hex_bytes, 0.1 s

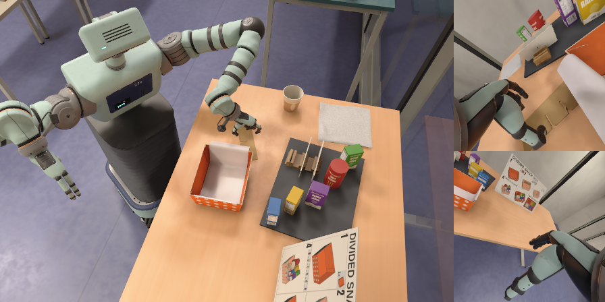R -437 757 434, 0 100 0, 64 0 -77, 81, tips 13 -10 103, 18 89 104, 3 90 105. L 56 970 754, 0 100 0, -99 0 -11, 41, tips 13 -3 98, 12 -77 99, 5 -37 62. Base. Camera 1023, -2 82 57, 100 2 0

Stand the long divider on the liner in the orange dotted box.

8008008008008008000008008008008008008008008008007FE7FB8748008008007CA800800800800800800800800800800800800
